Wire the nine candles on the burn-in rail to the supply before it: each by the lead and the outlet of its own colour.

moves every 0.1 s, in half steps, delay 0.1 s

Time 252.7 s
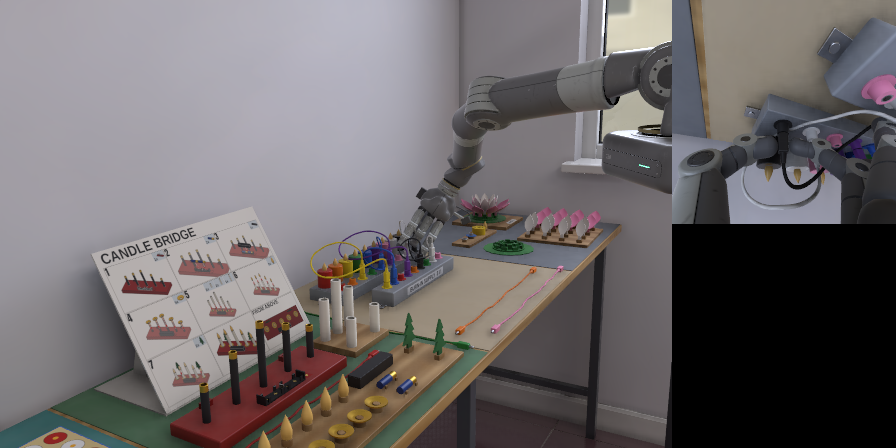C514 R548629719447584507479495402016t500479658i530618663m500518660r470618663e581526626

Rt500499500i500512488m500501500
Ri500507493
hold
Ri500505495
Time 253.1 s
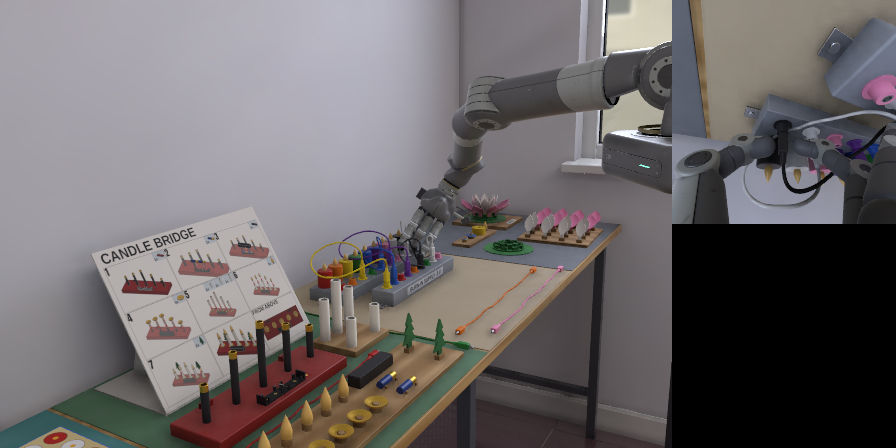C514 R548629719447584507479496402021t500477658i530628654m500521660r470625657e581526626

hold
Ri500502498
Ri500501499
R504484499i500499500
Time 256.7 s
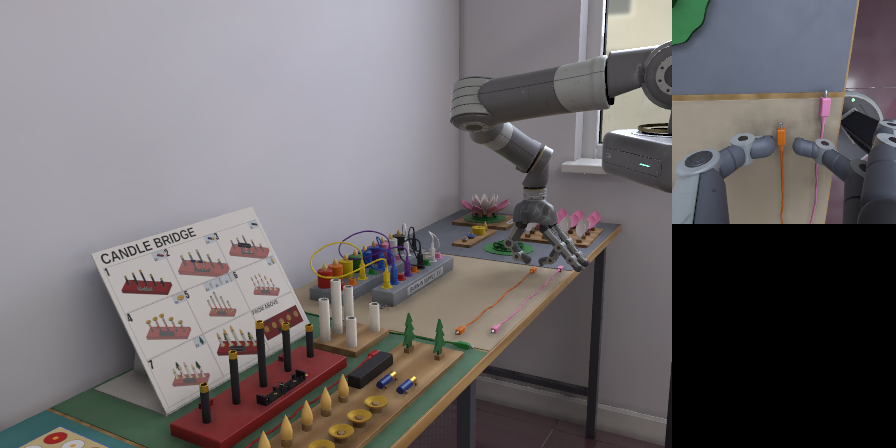C514 R625636683503600498579497438020t500477658i530621660m500521660r470625657e570525613

hold
hold
R495514495500492500500t500505500i500504497m500495500
R491528492500486500500
R493526493500490500500m500495500
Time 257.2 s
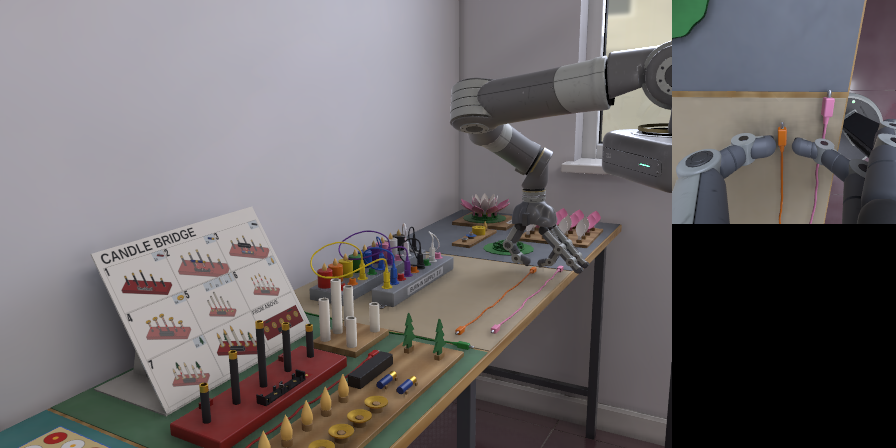C514 R624638683503600498581497441016t500479658i530623659m500519660r470625657e570526612

R498518498t500504500m500495500
R500510500m500495500
Rt500498500m500499500
Rt500500499i500499501m500498498r500499501
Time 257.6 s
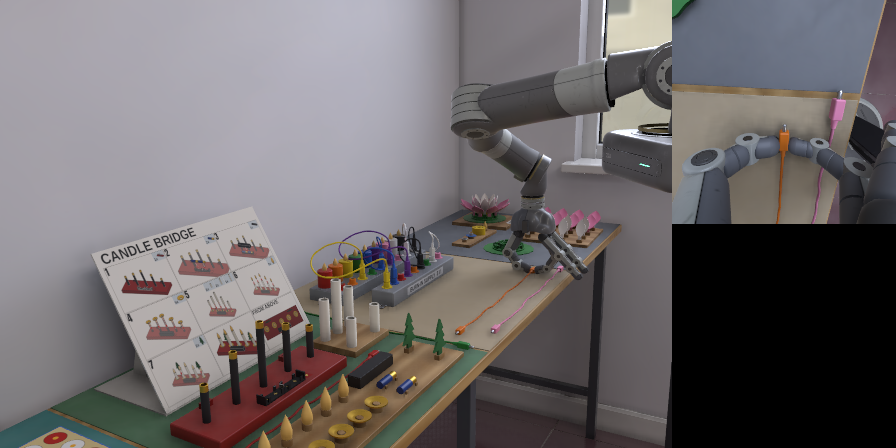C514 R624641682503600498583497444009t500483658i530625657m500514661r470625657e570529612

Rt500502498i500494505m500495496r500496504
R500498500t500504498i500493506m500493496r500492507
R500490500i500493506r500492507
R500474500500502498500i500492506r500492507
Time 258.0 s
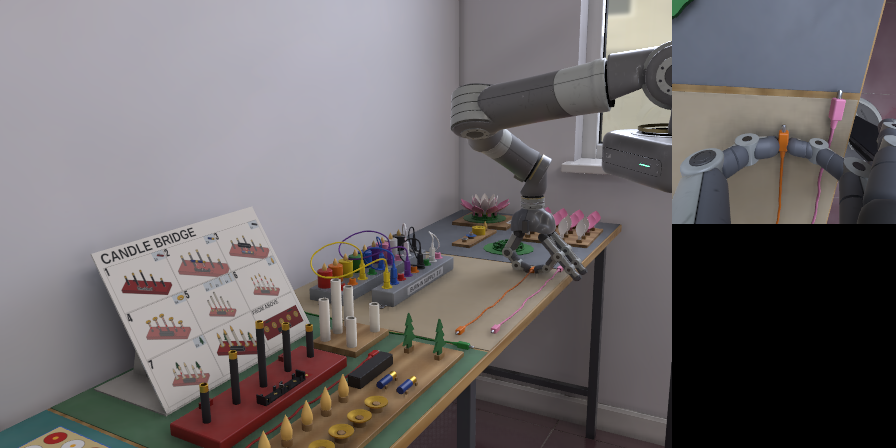C514 R624641682503600498583497444008t500482657i530619662m500513659r470620661e570529612

R498458500501502496500i500492506m500494498r500491507
R491442503501504492500i500492506r500492505
R478436508502508490500t500504498i500492505r500494504
R448452522502508490500t500505498i500492505m500493497r500496503e482478475
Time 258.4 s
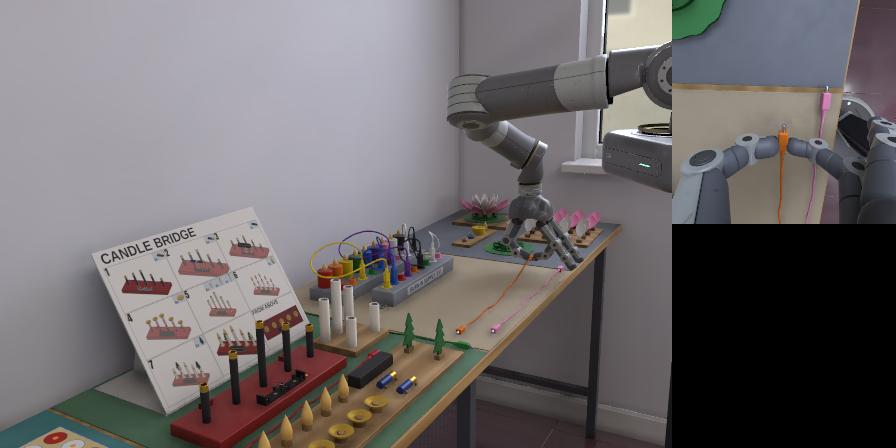C514 R623631683507600499581494441008t500482657i530611668m500513659r470609669e567524609

R422474531500508488500r500494504e484496473
R408490537500510488500i500494503r500495503e491506482
R404498539500508490500r500499500e496508489
R404500539502508490500i500495502r500500499
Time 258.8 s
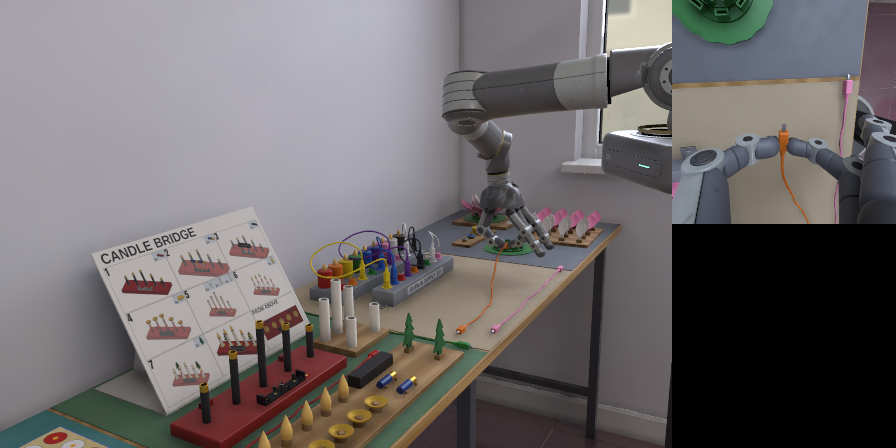C514 R606626690515599499576488436007t500483657i530602673m500513660r470604673e564521604

R404500539502508490500i500495502r500498501
R404500539502508490500i500495502r500495503
R411502536499506492500i500496502r500494503
R424508530501506494500
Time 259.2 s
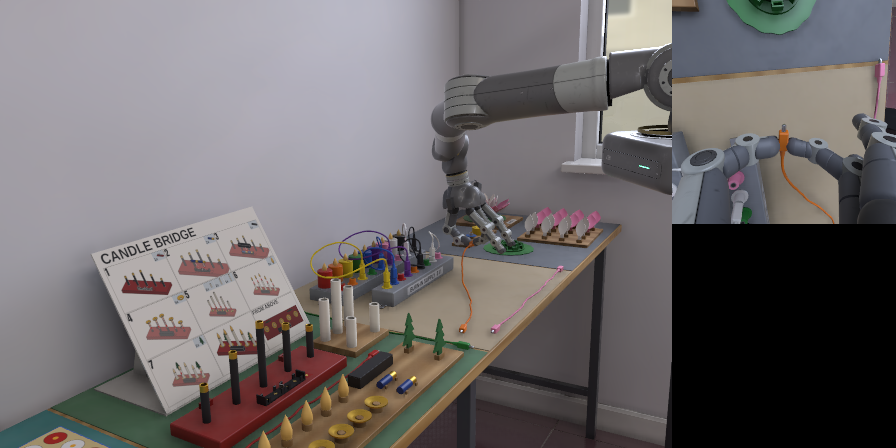C514 R584625698523597498570482431007t500483657i530597675m500513660r470602674e565524606

R442516521501504494500
R466522508500502498500r500497501
R486524502
R494514499
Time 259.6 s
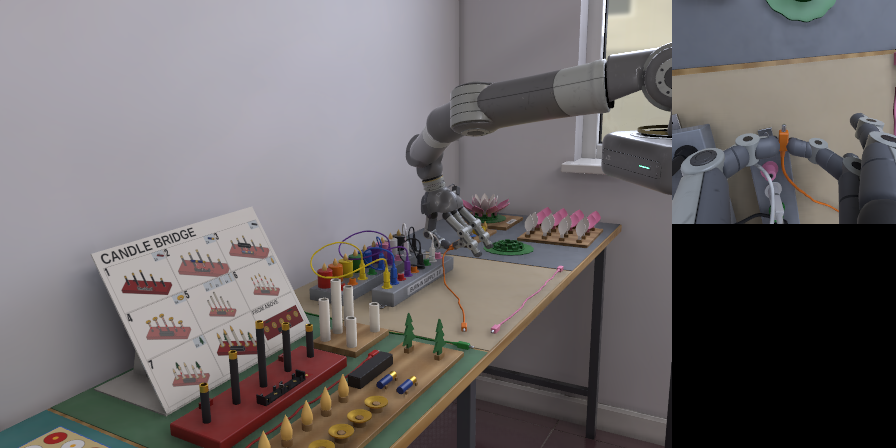C514 R574629702527596497568479430007t500483657i530595676m500513660r470597676e570528612

hold
hold
hold
R502500500
hold
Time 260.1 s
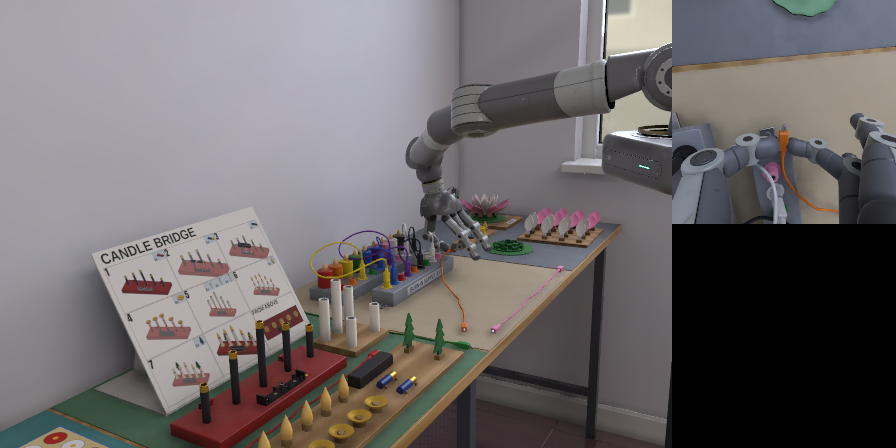C514 R573630702526596497568479430007t500483657i530595676m500513660r470596676e570529612

hold
R500508500505498493500
R500518500512496488500
R500524498517496485500
R500524500517496483500
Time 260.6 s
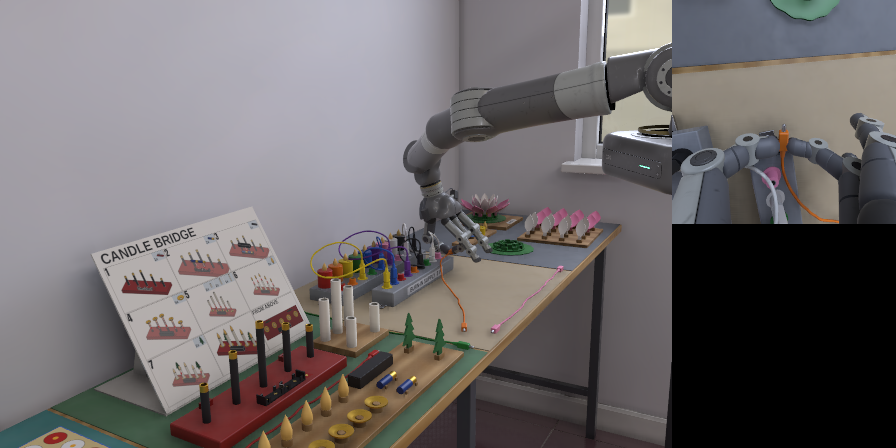C514 R574632702531595502568479430007t500483657i530595676m500513660r470596676e569532610

R502524500515496484500
R500518500510496490500
R498508498505498495500
hold
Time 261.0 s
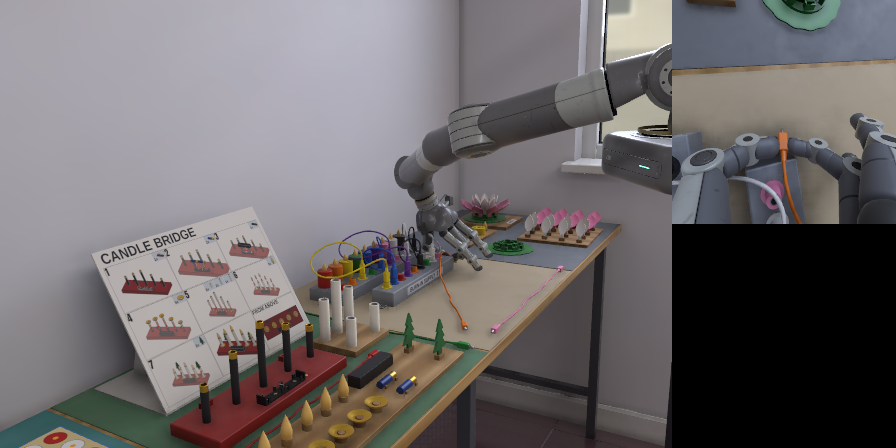C514 R574637702541591512568479430007t500483657i530595676m500513660r470596676e568539604

hold
hold
hold
hold
